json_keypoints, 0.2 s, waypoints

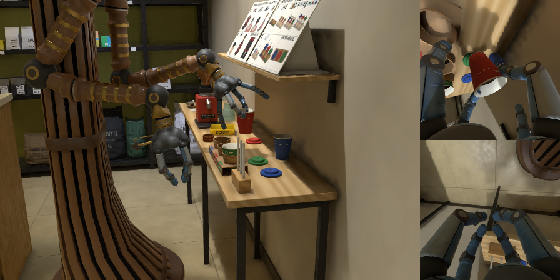R 257 -400 69, 20 -19 -96, 71 71 1, 25, tips 0 -22 179, 23 0 179, 0 23 179, -23 0 179. L 582 -14 201, 54 -27 -80, 44 90 0, 70, tips 0 44 177, 116 0 177, 0 -46 178, -115 0 177. Base. Camera 149 -1730 578, 16 95 -27, 99 -17 -2
{"right": {"points": [232.9, -377.4, 184.5, 241.4, -415.8, 68.8, 273.5, -383.6, 69.4], "thumb": [0.0, -22.4, 179.0], "index": [22.7, -0.2, 179.0], "middle": [-0.1, 22.6, 178.7], "ring": [-22.9, 0.2, 178.9]}, "left": {"points": [517.5, 18.2, 297.0, 602.1, 26.4, 201.1, 562.0, -54.2, 201.1], "thumb": [0.0, 43.8, 176.9], "index": [115.5, 0.0, 176.8], "middle": [0.3, -45.8, 178.3], "ring": [-115.3, -0.2, 176.9]}, "base": [0.0, 0.0, 0.000]}

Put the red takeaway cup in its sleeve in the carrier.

{"right": {"points": [232.5, -377.1, 184.6, 240.9, -415.7, 69.0, 273.2, -383.3, 69.6], "thumb": [0.0, -22.4, 178.9], "index": [23.7, -0.2, 179.0], "middle": [-0.1, 23.5, 179.0], "ring": [-22.8, 0.2, 179.0]}, "left": {"points": [484.0, -7.5, 302.4, 565.1, -7.4, 206.4, 530.7, -73.8, 206.3], "thumb": [0.0, 25.3, 169.7], "index": [115.2, 0.0, 177.0], "middle": [-0.7, -17.1, 167.3], "ring": [-115.7, -0.2, 176.4]}, "base": [0.1, 0.0, 0.000]}
